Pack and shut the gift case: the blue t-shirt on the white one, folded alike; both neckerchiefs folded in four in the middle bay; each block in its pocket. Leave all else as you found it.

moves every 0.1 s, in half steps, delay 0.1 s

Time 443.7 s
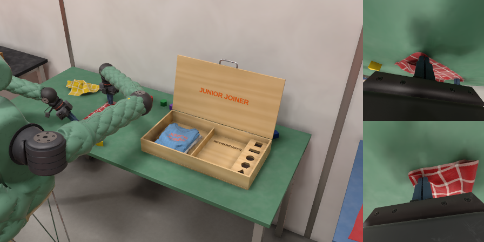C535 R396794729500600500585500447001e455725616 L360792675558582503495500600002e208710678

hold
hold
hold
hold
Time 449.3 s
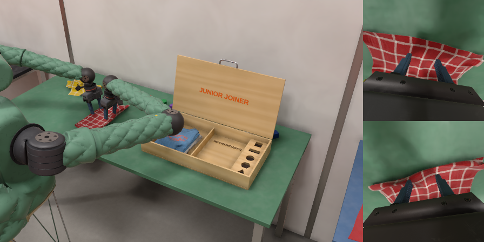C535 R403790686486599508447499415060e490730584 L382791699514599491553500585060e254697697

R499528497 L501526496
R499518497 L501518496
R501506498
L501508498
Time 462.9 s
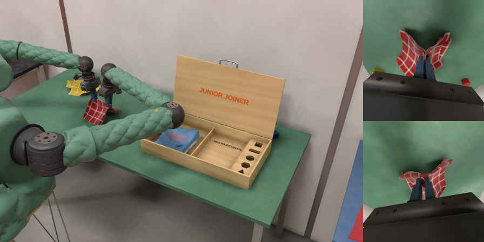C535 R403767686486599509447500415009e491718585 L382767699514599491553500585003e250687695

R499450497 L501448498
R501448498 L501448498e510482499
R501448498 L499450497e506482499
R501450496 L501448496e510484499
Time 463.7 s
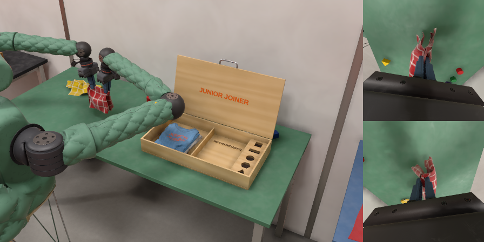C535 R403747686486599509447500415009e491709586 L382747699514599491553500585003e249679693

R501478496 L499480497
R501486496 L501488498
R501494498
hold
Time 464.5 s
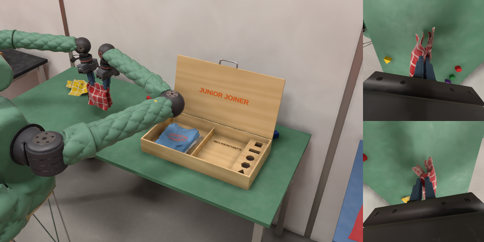C535 R403745686486599508447500415009e491707586 L382745699514599491553500585003e249678693

hold
hold
hold
hold
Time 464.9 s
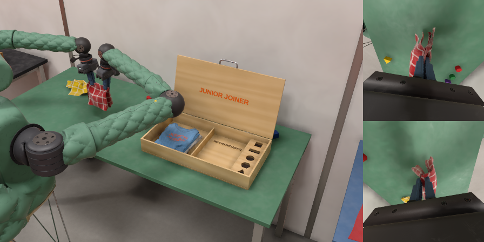C535 R403745686486599508447500415009e491707586 L382745699514599491553500585003e249678693

hold
hold
hold
hold
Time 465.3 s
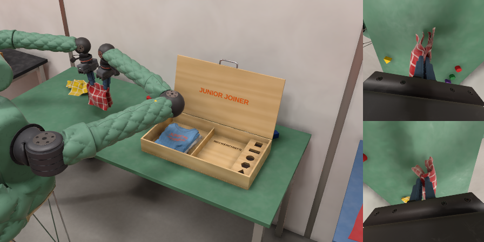C535 R403745686486599508447500415009e491707586 L382745699514599491553500585003e249678693

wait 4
B500497500
B500487500
B500475500
B500463501
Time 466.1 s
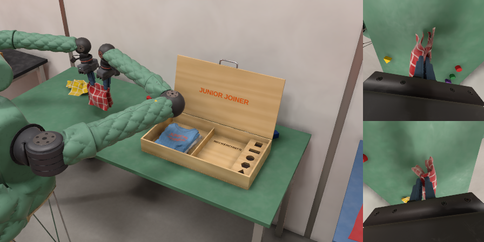C535 R405745685486599508447500415009e496707583 L384745698515599491553500585003e254678690

B500452501
B500443500
L499496497 B500438500
B500436500
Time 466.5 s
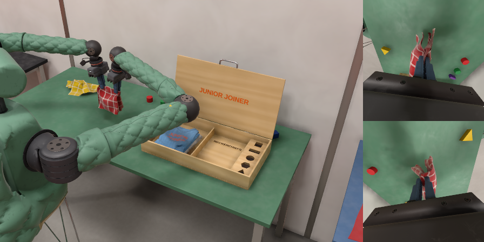C535 R424745673486599509447500415009e516707571 L404745686514599492553500585003e273678678

B500437499
B500438499
B500445499
B500453499
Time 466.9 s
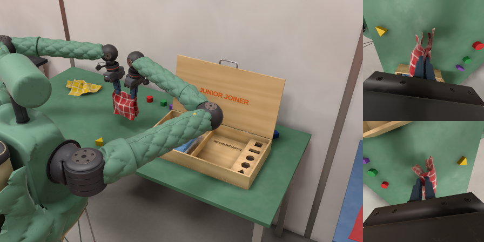C535 R449745658486599508447500415009e537707558 L428745671514599491553500585003e295678664

B500464499
B500475500
B500488500
hold
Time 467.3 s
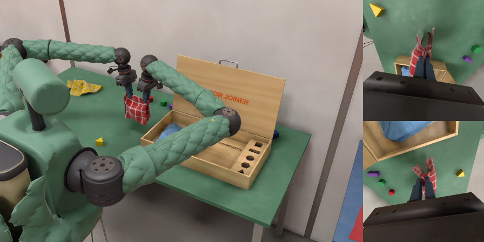C535 R459745652486599509447500415009e547707552 L438745665514599492553500585003e304678658

hold
hold
hold
hold
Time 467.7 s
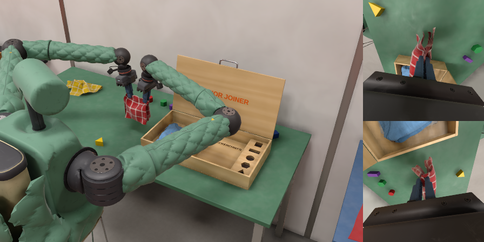C535 R458745652486599508447500415009e547707552 L438745665514599491553500585003e305678658

hold
hold
hold
hold
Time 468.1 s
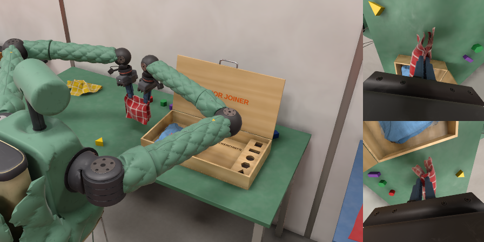C535 R459745652486599508447500415009e547707552 L438745665514599491553500585003e305678658

hold
R510488492 L510486492
R522480486502498501500 L520476484
R537474477 L535472475502498501500
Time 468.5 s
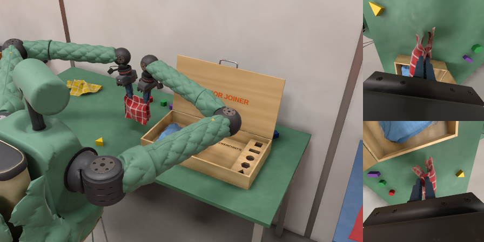C535 R460743651486599509447500415009e548707550 L440743664514599491553500585003e306677659

R551474469 L549472470
R561476466500498500500 L561474466500498500500e568486509
R565480464 L565480464e574486508
R568484463 L566486462e577490508
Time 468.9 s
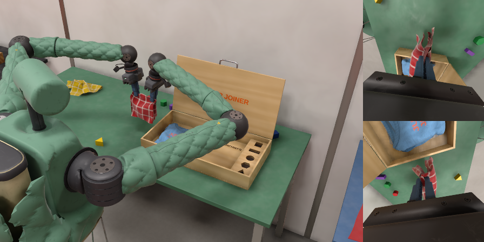C535 R473738645485599509448500414009e555706540 L452738658514599492552500585003e318673660

R569488461 L567490460500498500500e579494507
R570492463 L569490461e583496505
R570494463501498498500 L569492461e584498503
R571494461 L571494461503500499500e585500501
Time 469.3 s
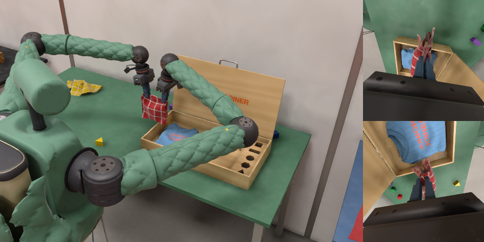C535 R486737638485599509448500414009e562706528 L465737651514599492551500586003e333670660

R570494463 L570494463e585498499
R569496464501500498500 L569496464502500497500e582500496
R571496465502500497500 L569496464502498497500
R568494466502500497500 L568496463504498498500
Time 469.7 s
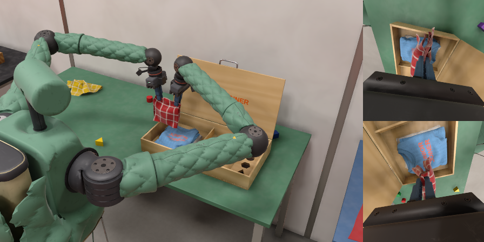C535 R502737631486599510449502414009e568706514 L481737643515599493551498586003e349668659

R568494466504498498500e519506450 L568494466
R568496466e517504449 L567494468504500498500
R570496467502500497500e514504449 L568496466
R566494469502500497500e513506456 L567496468502500497500
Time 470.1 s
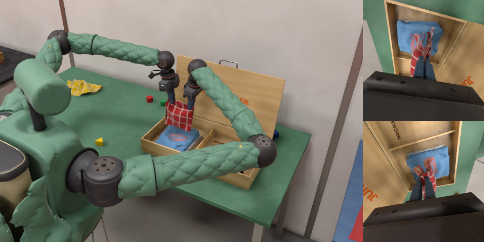C535 R518737623487598512450504414009e572706501 L497736636515599496551496586003e365667657

R568494470504500498500e511506454 L568496470502498497500
R569496469504500498500 L568496470505498496500
R570496470504500498500 L568496470505500496500e579506475
R571496473505500496500 L569496471505500496500e581506472
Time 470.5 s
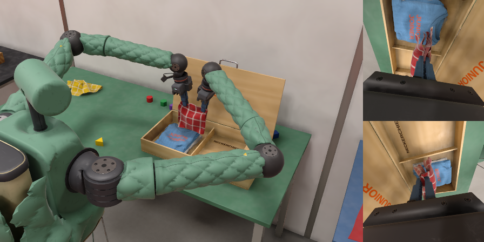C535 R535736616489598515450508414009e575707489 L514736629517598498550493586003e380666652

R573498474506500494500 L573496474508500496500e582510470
R573500476506498494500 L572500478508500496500e580514469
R574502479506498494500 L572502478508498496500e580514466
R571504483509500494500 L571504483509498494500e578516465
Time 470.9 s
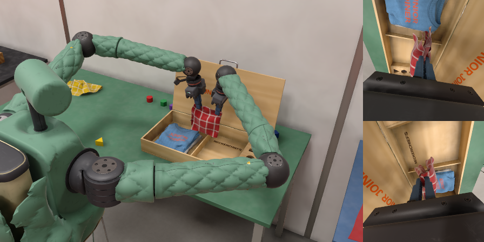C535 R550737612492598519451513414009e576708479 L529736624520598502550488586003e395666646

R572504485512500493500 L572506485510500492500e576520464
R566506491512500493500 L564506490512500493500e569518464
R555506496510500492500 L554508495512500493500e560518468
R543504500509500494500 L540506500510500492500
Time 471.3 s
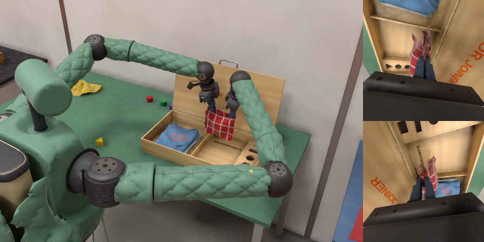C535 R565739610495596527452521415009e577709471 L544738622524597510549479585003e408666639

R528504502506500494500 L528504502509500494500
R511500502 L511500502
R502498501501500498500 L500498500
hold
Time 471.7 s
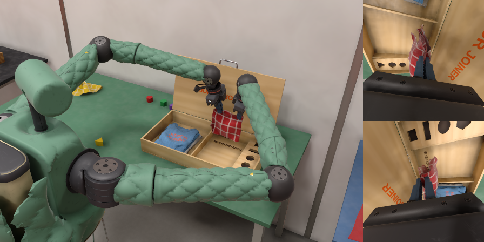C535 R571740610498595530452526416009e577710469 L550740622527595514548474584003e411667637

R497496498
hold
hold
R496494499 L494496501
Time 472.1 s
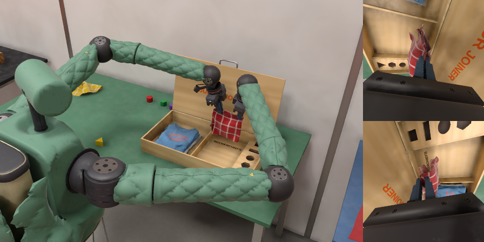C535 R571740610498595530452526416009e577710469 L550740622527595514548474584003e411667637

hold
hold
hold
hold
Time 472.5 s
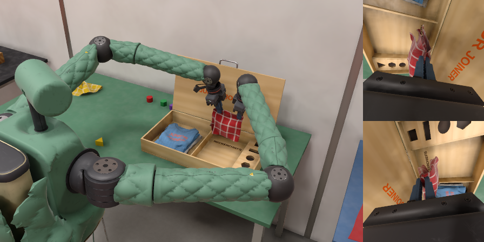C535 R571740610498595530452526416009e577710469 L549740622527595514548474584003e411667637

hold
hold
hold
hold
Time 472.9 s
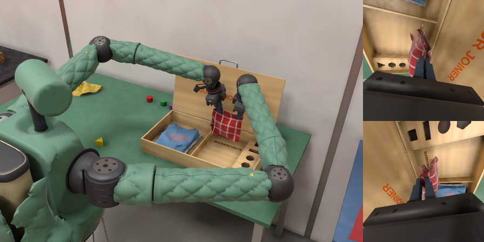C535 R571740610498595530452526416009e577710469 L549740622527595514548474584003e411667637

hold
hold
R501500506503500499500 L502500508501498498500
R507506514507500497500 L507506514505500496500
R513510523509500494500 L513512523509500494500
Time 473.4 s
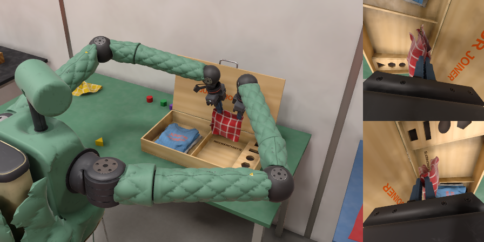C535 R571740611498595532452527416009e577710469 L550740623527595515547473584003e411668637

R517514528510500492500 L516514530512500493500
R520520532513500492500 L520518532514500493500e528520487
R520526532514500493500 L519524529516500491500e529518485
R514532522516500491500 L513532520516500491500e524520489
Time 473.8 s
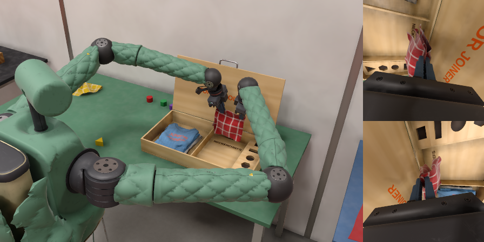C535 R576746618503591540454537419009e577713471 L555746630532591524546462580003e413669636

R506538509517500489500 L505538511517500489500e522522493
R498540499517500489500 L498540499517500489500e522522493
R494540491514500493500 L493540493514500493500e520520492
R489538483511500495500 L488538485511500495500
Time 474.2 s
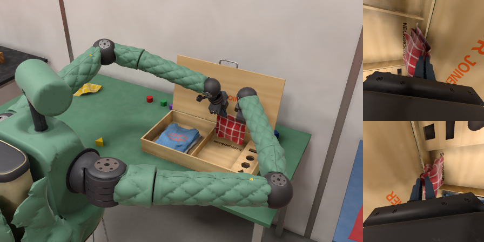C535 R577754619509586550457548424009e576717465 L556754631538586533543452576003e415669635

R486532478508500496500 L486532478508500496500
R482524469505500496500 L479524470
R475516462504500498500 L475516462502500497500
R474512459 L474510459501498498500e512506493
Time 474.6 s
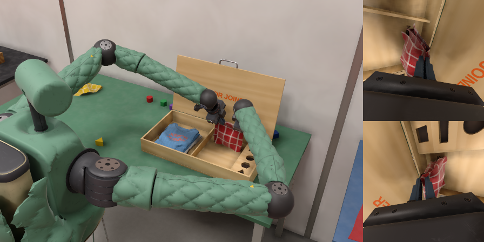C535 R574761613511583554458554426009e576719457 L552761625540583538542447573003e415669635

R474510459501500498500 L473512458503498499500e514504490
R476512460e497498472 L474514459e516508491
R475516462 L475516462e513512494
R477518463 L475518465e511516498
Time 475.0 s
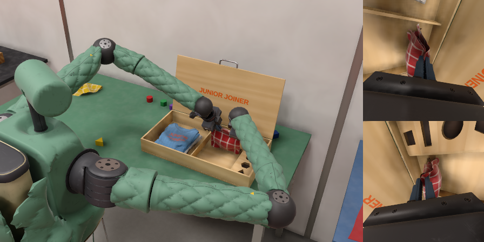C535 R569765604512583555459554427009e575718448 L547765616540583539541445573003e415667634

R475524462 L474524463499500502500e511518498
R475524465497500501500 L475526465496500502500e514522497
R477526466495500504500 L478526464496500502500
R479528467493500503500 L477530466493500503500
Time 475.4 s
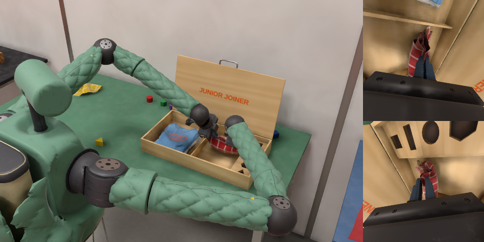C535 R564771596511584554458553426009e574719442 L543771609539584537542447574003e416669634

R479530467493500503500 L479530467492500504500
R479534467492500504500 L479532470492500504500
R481536471491500506500 L479534470492500504500
R482538473488500507500 L480538472488500507500e513536502
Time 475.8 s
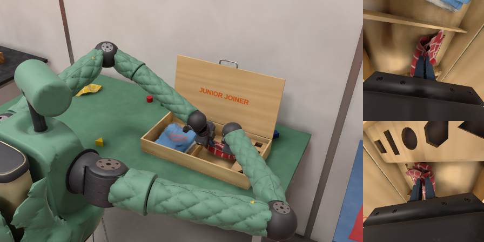C535 R561778590509586550457548424009e573720438 L539777603537587533543452577003e417674635

R483538475486500507500 L482540476487500508500
R486536478486500507500 L486536478487500508500
R487532484487500508500 L488532482488500507500
R491522489489500505500 L492522490489500505500
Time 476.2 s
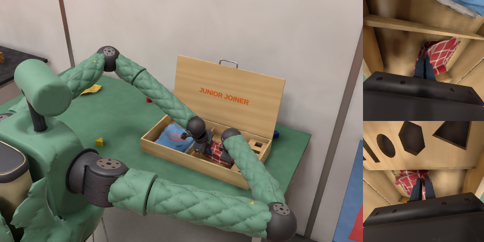C535 R558786585504591541454538419009e573721439 L536786598532591525546462580003e418680637

R494514494492500504500 L494516494491500503500
R498504496496500502500 L495506497
L496500499499500502500
hold
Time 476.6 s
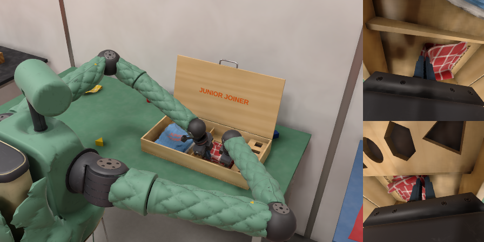C535 R557789584501593537453533418009e573722440 L536789597530593520546467582003e417683638

R498498499
R497498501500500500525 L496500499500500500523
hold
hold
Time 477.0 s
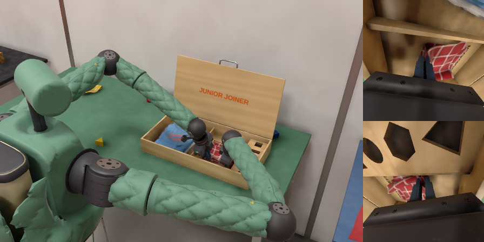C535 R557790584501593537453533418034e573722440 L536789597530593520547467582009e417683638

hold
hold
hold
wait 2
R494486494497500501500 L494486494499500502500
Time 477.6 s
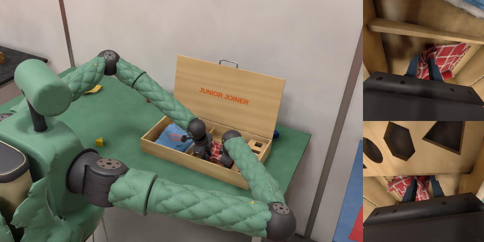C535 R557789584501593537453533418034e573722440 L536790597530593520547467582026e417683638

R491474489 L491474489496500502500e506496494
R492458487496500502500 L489458488494500501500
R492448490492500504500 L489446491493500503500
R495444497485500504500 L492444497489500509500
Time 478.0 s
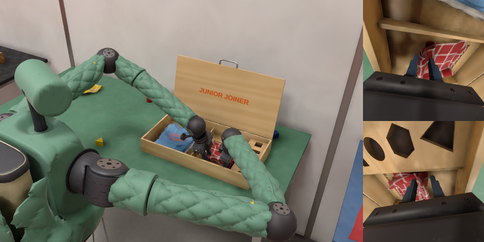C535 R556782582499594533453529417034e573720439 L534782594528594517547471583026e415679638

R499446502479500506500e510490547 L493444507483500515500
R509444508476500508500e511486555 L495446516479500517500
R514442512473502508500 L495444523478498519500
R514442514473502508500 L492444526481498518500
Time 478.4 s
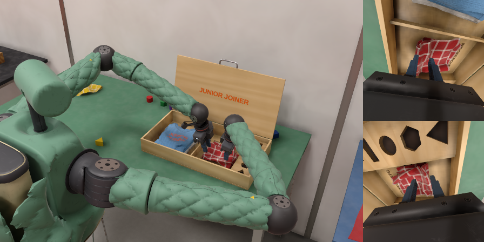C535 R557772583495598519452514414034e575717449 L534772597518598505549486586026e411679641

R516442513477500506500 L492442526485500516500e502512501
R520440513484500502500 L494440527491500511500e502498497
R521440512 L493442529498500506500e503490495
R520444513498500496500 L493446529e502490497
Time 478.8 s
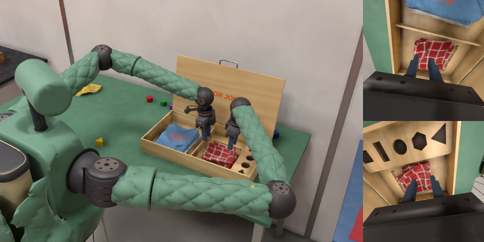C535 R562761586491600505451500413034e576714458 L533760603508600495549500587026e409677641

R519452510 L492452526503500502500
R514466507 L492466519
R509476504499500497500 L496476514
R505486503 L497486508
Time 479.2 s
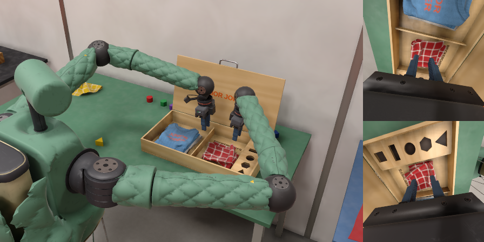C535 R566752588493600504451500413034e577712461 L532752608506600497550500587026e407673642

hold
hold
hold
L497496498
L497496498499500502500
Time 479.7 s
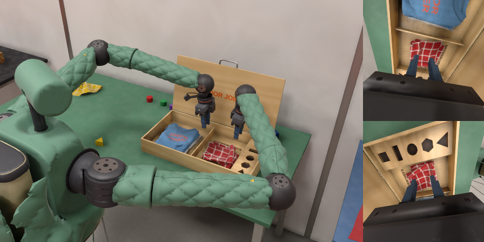C535 R567751589494600504451500413034e577712461 L532751609506600497549500587026e407673642

hold
hold
R495500504 L494494501
R492506509 L491492503
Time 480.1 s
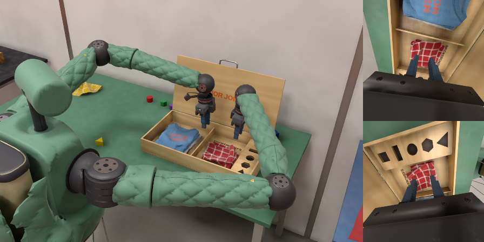C535 R566752589494600504451500413034e577712462 L531751609505600496549500587026e407673642

R489512517498500499500 L487492506
R488516521 L483490508
R486520524499500497500 L481488511
R486522524499500497500e500508536 L481488511e496500502
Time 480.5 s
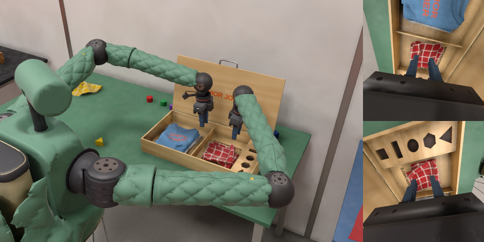C535 R565755594495600503451500413034e577713466 L529749611506600496549500587026e404672643

R486522524 L479488510e496500502
R488522526499500497500 L480488508
R488524526 L479490510
R486524524499500497500 L478490512
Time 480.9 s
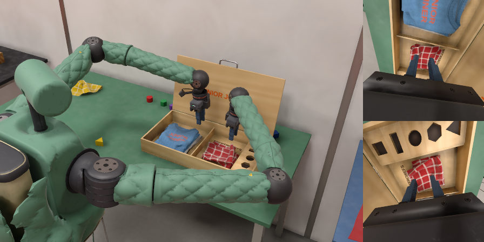C535 R562762600496600502451500413034e576715472 L524747613506600496550500587026e400670645

R486524524 L478490512
R486522524498500496500 L479488510
R487522523 L479488510
R487524523 L475488512
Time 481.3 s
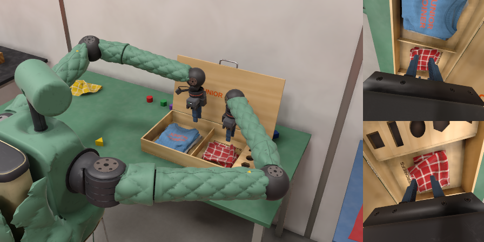C535 R560768605498600501451500413034e576717478 L520746616506600496549500587026e395670647

R486526522499500497500 L475490512
R485528519498500496500 L474490514e489500505
R486528517 L474490514e489500505
R486530517 L473488516
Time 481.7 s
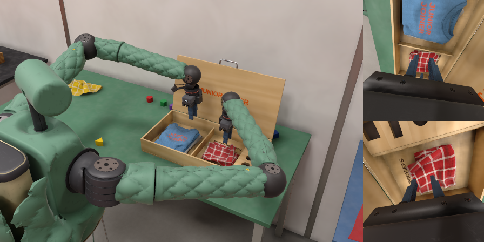C535 R557774609500600500451500413034e575720484 L516744619506600497549500587026e390668649

R486530517 L471490515
R487530516e495514526 L470490516
R487530516 L470490516
R488530514 L470490516
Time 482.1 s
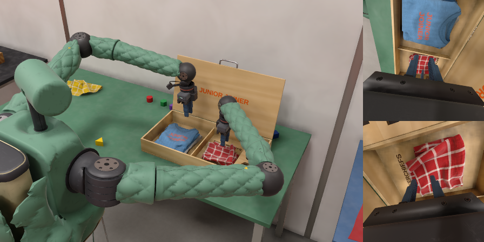C535 R555782613500600500451500413034e574722487 L509743623506600496549500587026e384667651

R490532508 L471492515
R495532504 L474494514
R504526493 L478496512
R515518484 L479496510e495506504
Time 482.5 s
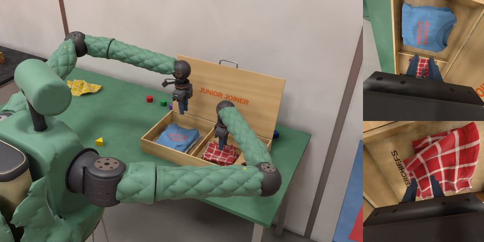C535 R555788614500600500451500413034e574725488 L505742625506600496549500587026e379667653

R523508477 L483498508
R523500472 L487496506
R524498471 L489498505
R524498471 L491496503
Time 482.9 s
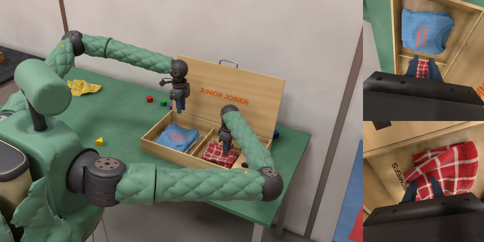C535 R561790607500600500451500413034e575725482 L502742627506600496550500587026e376667654

R524496471 L491496503
R522496471 L491496503
R519498474e502496487 L491498503
R514500478 L491498503
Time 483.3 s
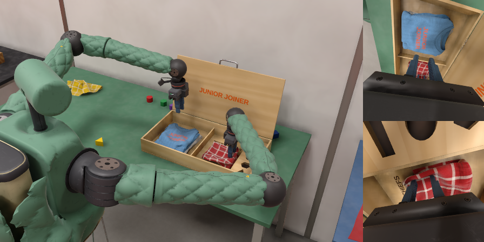C535 R566790602500600500451500413034e575724476 L501742628506600496549500587026e375667654

R509504487 L491498503
R503508492 L491496503
hold
hold
